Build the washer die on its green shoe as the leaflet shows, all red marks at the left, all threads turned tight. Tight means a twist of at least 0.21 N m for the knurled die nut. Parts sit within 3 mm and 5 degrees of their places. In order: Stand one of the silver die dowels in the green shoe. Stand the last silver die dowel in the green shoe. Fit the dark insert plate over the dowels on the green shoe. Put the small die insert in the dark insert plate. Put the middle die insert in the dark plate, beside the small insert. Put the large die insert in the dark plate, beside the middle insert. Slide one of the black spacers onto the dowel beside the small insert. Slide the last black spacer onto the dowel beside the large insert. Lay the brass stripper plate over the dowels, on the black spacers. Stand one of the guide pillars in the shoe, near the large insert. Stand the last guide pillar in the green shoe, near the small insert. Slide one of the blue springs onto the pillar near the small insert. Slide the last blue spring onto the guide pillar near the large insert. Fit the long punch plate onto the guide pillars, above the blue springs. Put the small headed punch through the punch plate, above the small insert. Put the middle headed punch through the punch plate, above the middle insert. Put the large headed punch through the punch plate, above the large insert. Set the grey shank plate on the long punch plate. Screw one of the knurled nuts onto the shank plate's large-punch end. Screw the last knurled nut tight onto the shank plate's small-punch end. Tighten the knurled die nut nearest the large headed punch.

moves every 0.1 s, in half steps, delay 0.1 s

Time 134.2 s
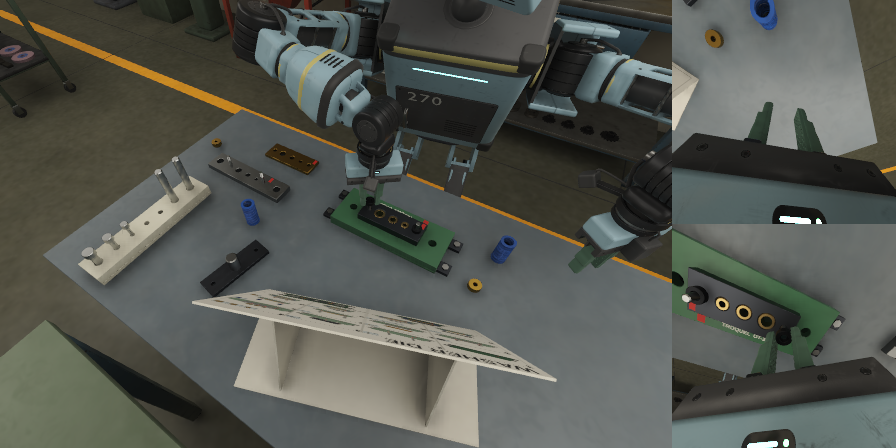C552 R519645374500600500400500493021e464573424 L612633323500600500597500525031e678587362

R500518500
R500522500
R500520500
R500514500
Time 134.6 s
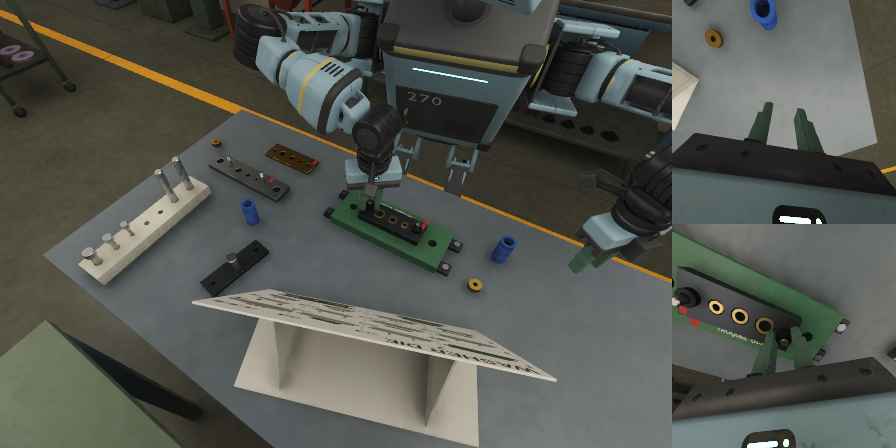C552 R519650374500600500400500493021e464575423 L612633323500600500597500525031e678587362

R500508500
hold
hold
R500506500500500500510
R500506500500500500506
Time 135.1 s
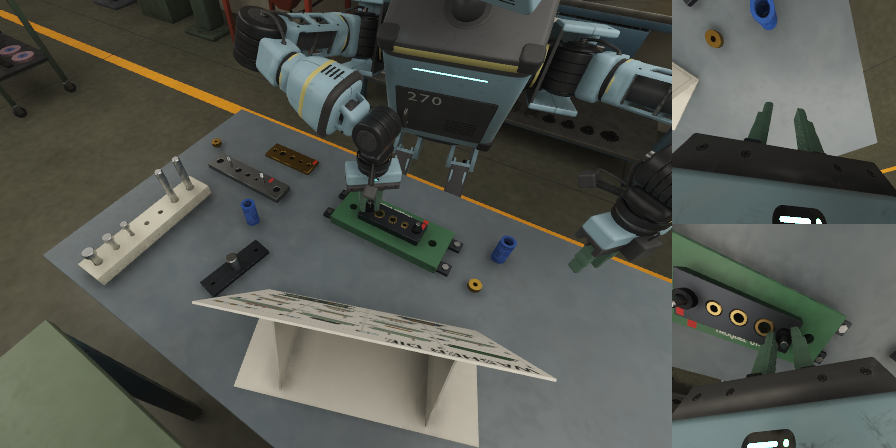C552 R519650374500600500400500493021e464576423 L612633323500600500597500525031e678587362

hold
hold
R500500500
R500494500
R499474502500496500500
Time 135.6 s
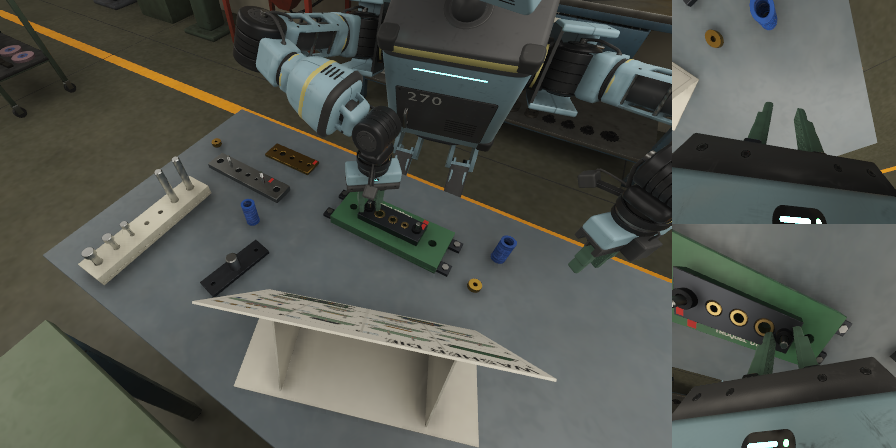C552 R520651374500600500400500493027e464576423 L612633323500600500597500525031e678587362

R496448505500488500500
R481436521500480500500e482470532
R459444541500474500500e462474554
R442466559500470500500e447488568
